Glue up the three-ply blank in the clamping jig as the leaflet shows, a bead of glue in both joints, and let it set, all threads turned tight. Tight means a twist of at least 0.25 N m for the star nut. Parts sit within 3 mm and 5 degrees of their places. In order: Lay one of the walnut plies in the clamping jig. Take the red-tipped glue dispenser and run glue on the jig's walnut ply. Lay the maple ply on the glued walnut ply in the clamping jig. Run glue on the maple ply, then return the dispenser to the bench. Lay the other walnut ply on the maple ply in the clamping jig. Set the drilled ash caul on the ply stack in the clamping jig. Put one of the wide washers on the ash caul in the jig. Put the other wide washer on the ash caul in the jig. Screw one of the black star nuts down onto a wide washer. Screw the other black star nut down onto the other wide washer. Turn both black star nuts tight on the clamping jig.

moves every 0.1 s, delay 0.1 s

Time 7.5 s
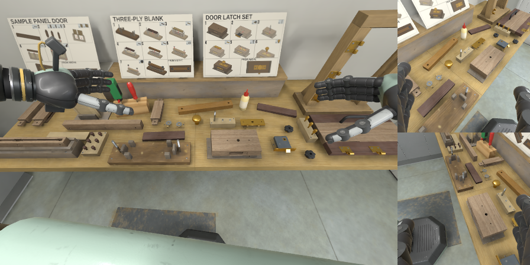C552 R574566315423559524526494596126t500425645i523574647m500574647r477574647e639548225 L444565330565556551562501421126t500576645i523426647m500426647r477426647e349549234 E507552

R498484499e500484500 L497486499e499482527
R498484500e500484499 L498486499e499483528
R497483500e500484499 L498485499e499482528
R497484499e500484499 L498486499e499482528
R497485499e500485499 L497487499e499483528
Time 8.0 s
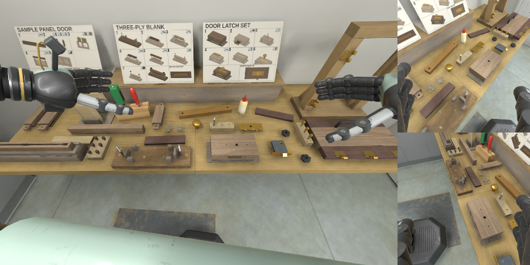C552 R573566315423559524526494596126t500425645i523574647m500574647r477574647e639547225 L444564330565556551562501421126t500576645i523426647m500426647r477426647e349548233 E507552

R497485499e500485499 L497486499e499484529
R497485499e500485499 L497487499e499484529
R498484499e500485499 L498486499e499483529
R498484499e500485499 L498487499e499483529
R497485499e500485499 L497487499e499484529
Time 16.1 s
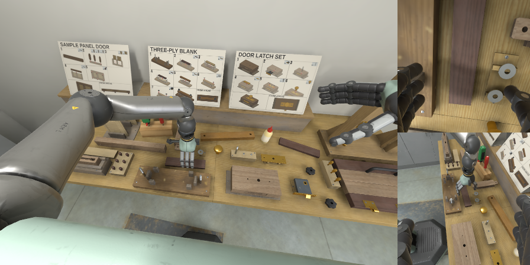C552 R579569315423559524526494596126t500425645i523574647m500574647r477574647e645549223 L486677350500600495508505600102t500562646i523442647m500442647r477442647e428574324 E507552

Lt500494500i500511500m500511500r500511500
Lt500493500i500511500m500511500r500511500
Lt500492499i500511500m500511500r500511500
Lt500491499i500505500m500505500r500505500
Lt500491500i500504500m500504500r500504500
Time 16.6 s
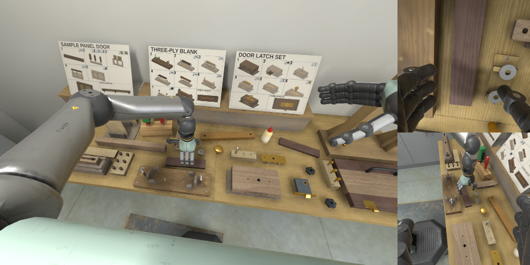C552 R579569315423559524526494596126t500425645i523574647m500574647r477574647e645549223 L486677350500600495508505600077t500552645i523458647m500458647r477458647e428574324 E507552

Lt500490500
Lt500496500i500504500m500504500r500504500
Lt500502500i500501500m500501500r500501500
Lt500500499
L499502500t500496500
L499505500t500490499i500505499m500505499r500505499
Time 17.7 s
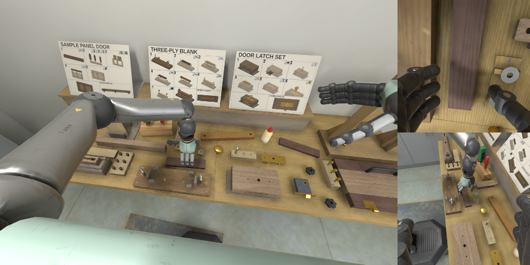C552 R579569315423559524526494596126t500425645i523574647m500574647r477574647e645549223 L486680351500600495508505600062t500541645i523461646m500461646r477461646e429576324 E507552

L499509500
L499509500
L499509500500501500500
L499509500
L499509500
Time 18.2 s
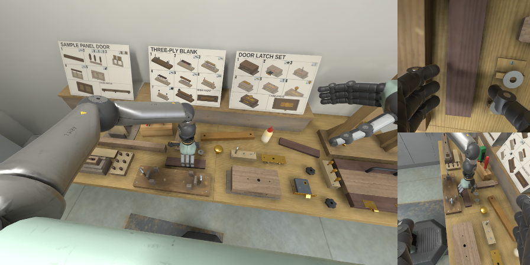C552 R579569315423559524526494596126t500425645i523574647m500574647r477574647e645549223 L486685351500600495508505600062t500541645i523461647m500461647r477461647e431578324 E507552

L499509500
L499509500
L499509500
L499509499
L499508498
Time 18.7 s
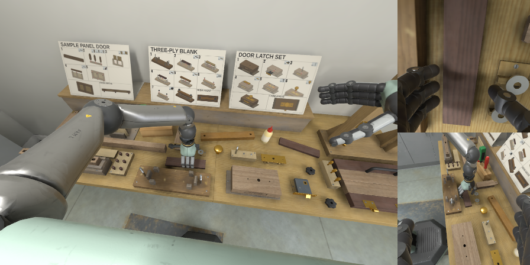C552 R579569315423559524526494596126t500425645i523574647m500574647r477574647e645549223 L486690352500600495509505599062t500541645i523461647m500461647r477461647e433581323 E507552

hold
hold
hold
hold
L499501500
hold
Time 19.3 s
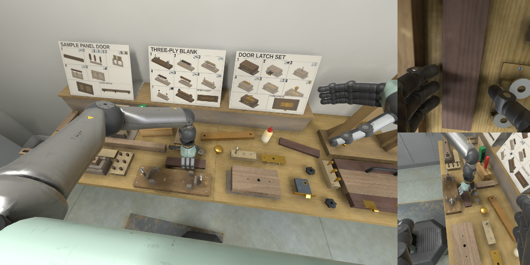C552 R579569315423559524526494596126t500425645i523574647m500574647r477574647e645549223 L486691351500600495509505599062t500541645i523461647m500461647r477461647e433582323 E507552

L500500499
hold
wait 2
L499502499
L499504499
L499505499
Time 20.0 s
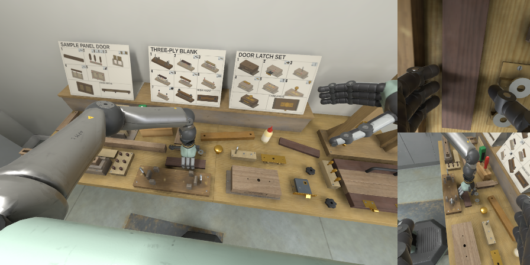C552 R579569315423559524526494596126t500425645i523574647m500574647r477574647e645549223 L486691351500600495509505599062t500541645i523461647m500461647r477461647e434582323 E507552

L499505500
L499506500
L498506499
L498507499
L499507500500500500500
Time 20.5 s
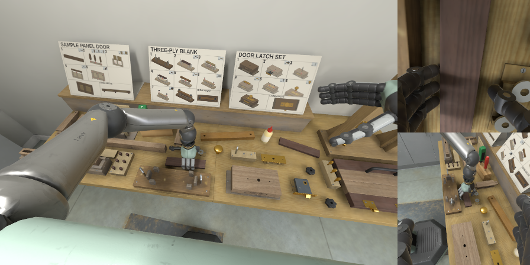C552 R579569315423559524526494596126t500425645i523574647m500574647r477574647e645549224 L486694351500600495509505599062t500541645i523461647m500461647r477461647e435584322 E507552

L499505500
L499501499
hold
L499501500
hold
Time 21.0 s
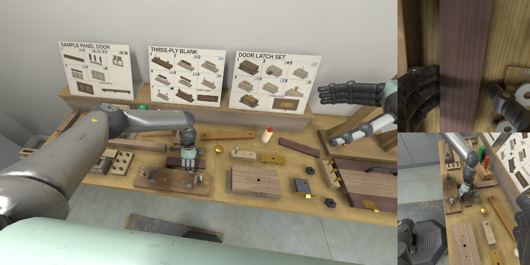C552 R579569315423559524526494596126t500425645i523574647m500574647r477574647e645549224 L486695351500600495509505599061t500540645i523461647m500461647r477461647e435584322 E507552

hold
Lt500502501
Lt500500501i500501500m500501500r500501500
L498501500t500496500i500505500m500505500r500505500
Lt500495500
L499501500t500495500i500505500m500505500r500505500
Lt500495500i500505500m500505500r500505500
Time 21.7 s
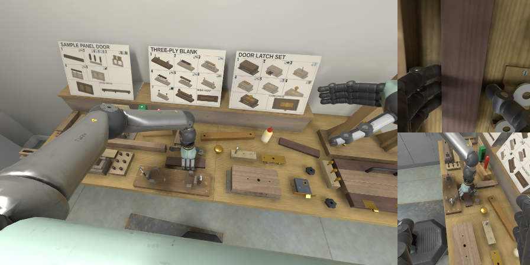C552 R579569315423559524526494596126t500425645i523574647m500574647r477574647e645549224 L486695352500600495509505599055t500537645i523465647m500465647r477465647e435584322 E507552

L499501499t500495500i500505500m500505500r500505500
Lt500495500i500505500m500505500r500505500
Lt500495500i500505500m500505500r500505500
Lt500498500i500501500m500501500r500501500
Lt500491498i500504499m500503499r500503499
Lt500485496i500507498m500506498r500506498
Lt500482495i500508498m500508498r500508498
Li500508498m500508498
L499492499i500509498m500509498r500509498
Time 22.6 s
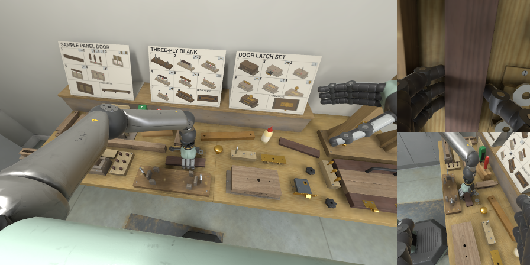C552 R579569315423559524526494596126t500425645i523574647m500574647r477574647e645549223 L486695352500600495509505599045t500533645i523470647m500470646r477470646e435584322 E507552

L499482499t500483496
L498473498
L496469495
L490462489500501500500
L484457481
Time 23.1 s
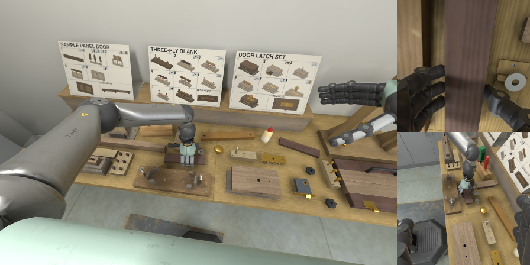C552 R579569315423559524526494596126t500425645i523574647m500574647r477574647e645549223 L485685351500600495509505599045t500533645i523470647m500470646r477470646e430579323 E507552

L478465473499502500500
L474479467499502500500e467482495
L476495470499502500500e474485495
L483508478e486492497
L491510488
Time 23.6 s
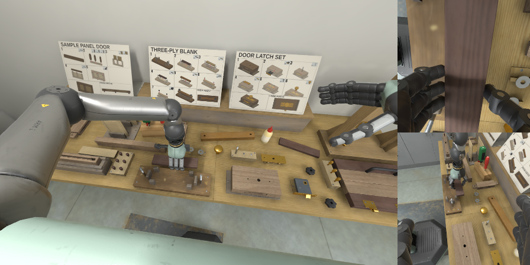C552 R579569315423559524526494596126t500425645i523574647m500574647r477574647e645549224 L475670337499600495512505599045t500533645i523470647m500470646r477470646e413569322 E507552

hold
hold
hold
hold
hold
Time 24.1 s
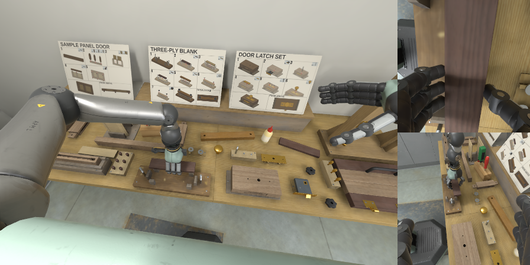C552 R579569315423559524526494596126t500425645i523574647m500574647r477574647e645549223 L473672334499600494512506599045t500533645i523470647m500470646r477470646e411569321 E507552

L498501499
hold
L499501499
hold
hold
L499500498
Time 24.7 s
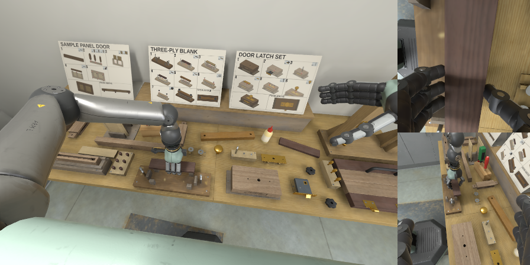C552 R579568315423559524526494596126t500425645i523574647m500574647r477574647e645549224 L473672334499600494512506599045t500533645i523470647m500470646r477470646e411569321 E507552

L498502491500501500500
L498504482500501501500
L498505477
L498506477499501501500
L498510484
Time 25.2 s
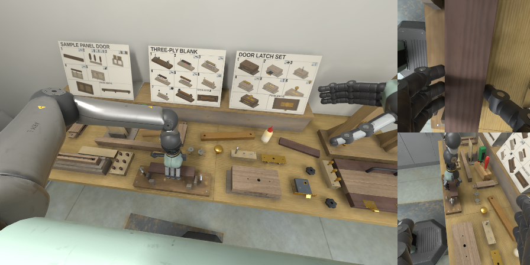C552 R579568315423559524526494596126t500425645i523574647m500574647r477574647e645549224 L472673328498600494513506599045t500533645i523470647m500470646r477470646e410570320 E507552

L499514491
L499516496
L499517499
L499518499
L500517498
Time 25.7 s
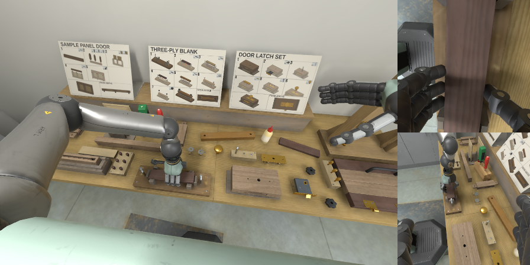C552 R579569315423559524526494596126t500425645i523574647m500574647r477574647e645549224 L472680324497600493514507599045t500533645i523470647m500470646r477471646e411575320 E507552

L500517499
L500516499
L500511499500500500500
L499505499
hold
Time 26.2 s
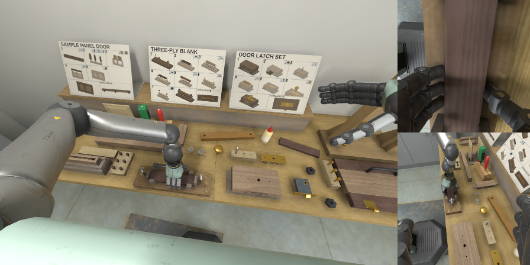C552 R579568315423559524526494596126t500425645i523574647m500574647r477574647e645549224 L472687324497600493514507599045t500532645i523470646m500470646r477470646e413579319 E507552

hold
L499501500500500500500
hold
hold
hold
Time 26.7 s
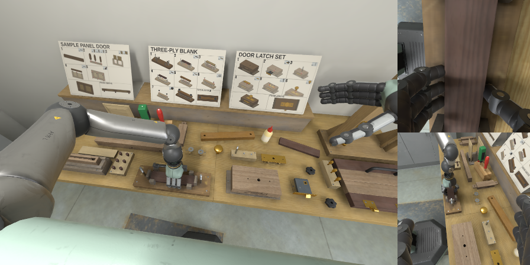C552 R579569316423559524526494596126t500425645i523574647m500574647r477574647e645549224 L472687324497600494514506599045t500532645i523470646m500470646r477470646e413579319 E507552

L499500499500500500500
hold
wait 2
L499501499t500486497i500507499m500507499r500507499
L499503499t500495499i500503500m500503500r500503500
L499504498499500499500t500501500i500499500m500499500r500499500
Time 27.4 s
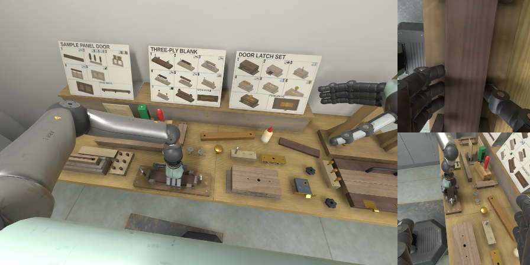C552 R579568315423559524526494596126t500425645i523574647m500574647r477574647e645549224 L472687324496600494514506599045t500533645i523469646m500470646r477470647e413579319 E507552

L499504498
Lt500501500i500499500m500499500
Lt500501500i500499500r500499500
Lt500504501i500497500m500497500r500497500
Lt500508501i500494500m500494500r500492500
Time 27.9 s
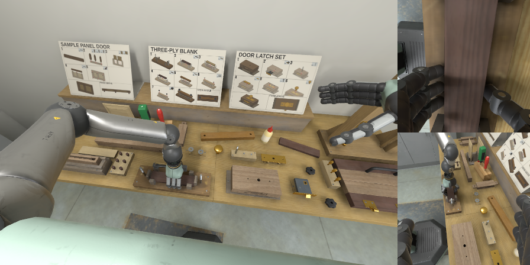C552 R579569316423559524526494596126t500425645i523574647m500574647r477574647e645549224 L472688324497600494514506599048t500533644i523467647m500468647r477468647e413579319 E507552

Lt500514501i500491500m500491500r500490500
Lt500519500i500489500m500489500r500489500
Lt500524500i500489500m500488500r500489500
Lt500527498i500488500m500488500r500489500
Lt500527497i500488500m500488500r500488500
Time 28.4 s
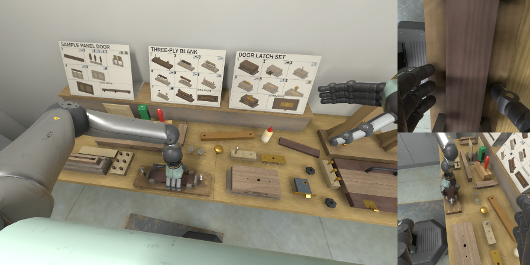C552 R579568316423559524526494596126t500425645i523574647m500574647r477574647e645549224 L472687324497600494514506599077t500548645i523454647m500454647r477454647e412579319 E507552

Lt500524496i500488500m500488500r500488500
Lt500518497i500489500m500489500r500488500
Lt500502501
Lt500493503
Lt500490503
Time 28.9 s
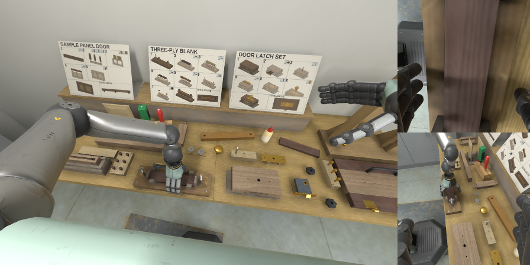C552 R579568315423559524526494596126t500425645i523574647m500574647r477574647e645549224 L472688323497600493514507599117t500574642i523438647m500438647r477438647e413579319 E507552

hold
hold
L499500500
L499491499
L499481499
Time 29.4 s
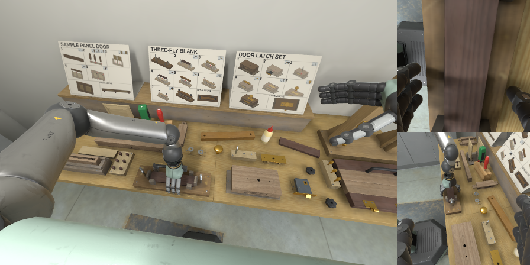C552 R579568315423559524526494596126t500425645i523574647m500574647r477574647e645549224 L472688323497600493514507599110t500565645i523438647m500438647r477437647e413579319 E507552

L496476501503500499500
L492474505506499499500
L483470512513497498500
L474467519521496497500
L467466524525494497500
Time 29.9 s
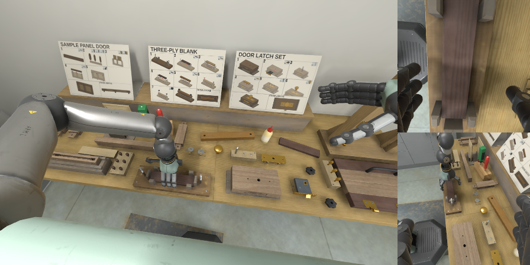C552 R579569315423559524526494596126t500425645i523574647m500574647r477574647e645549223 L467673328499600508511492599109t500565645i523438647m500438647r477437647e404572318 E507552

L463466526524493498500
L461466530523492498500
L460469532522491498500e461483470
L461475531519491498500
L462480529516493499500
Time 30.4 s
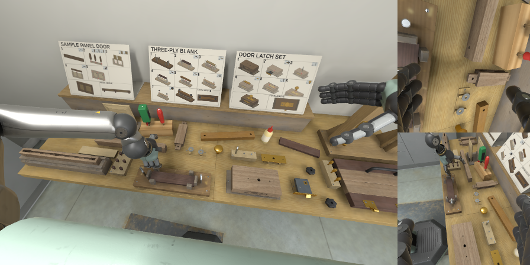C552 R579568315423559524526494596126t500425645i523574647m500574647r477574647e646549224 L447654345499587549496451587109t500565645i523438647m500438647r477437647e382562304 E507552

L469486524512495499500
L478491517508497499500
L488496508505499499500
hold
L500501499
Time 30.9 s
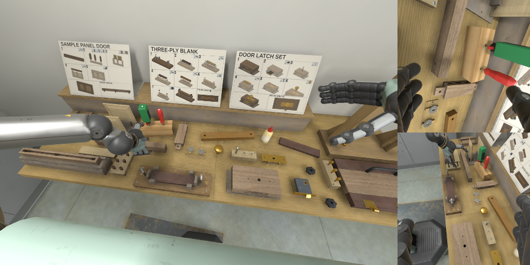C552 R579568316423559524526494596126t500425645i523574647m500574647r477574647e646549224 L435647355496578563489437577109t500565645i523438647m500438647r477437647e370560290 E507552

L500501499500500500500
hold
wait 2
R499501499
R499501502
R500502506501501500500
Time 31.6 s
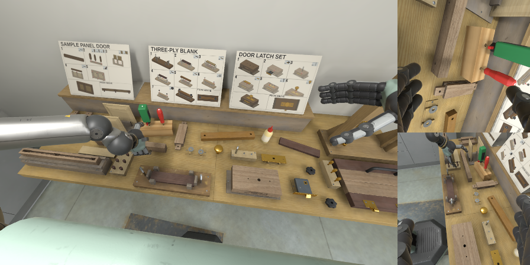C552 R579568316423559524526494596126t500425645i523574647m500574647r477574647e646549224 L435647355496578563489437577109t500565645i523438647m500438647r477437647e370560290 E507552

R500504509
R499505513502501501500
R499506517503502501500
R499507520503503501500
R499509523503503501500
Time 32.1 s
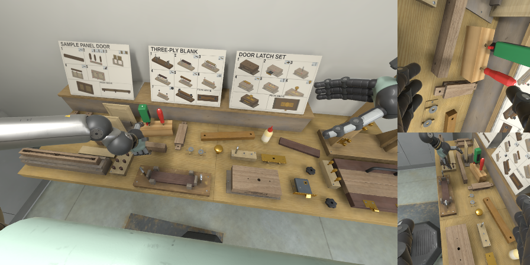C552 R579570322423558527528492596126t500425645i523574647m500574647r477574647e646548227 L435647355496578563489437577109t500565645i523438647m500438647r477437647e370560290 E507552

R499510527503504501500
R498512529504504502500
R498515532504504502500e500503520
R498517534504505503500e498505521
R498520536505506503500e499507520
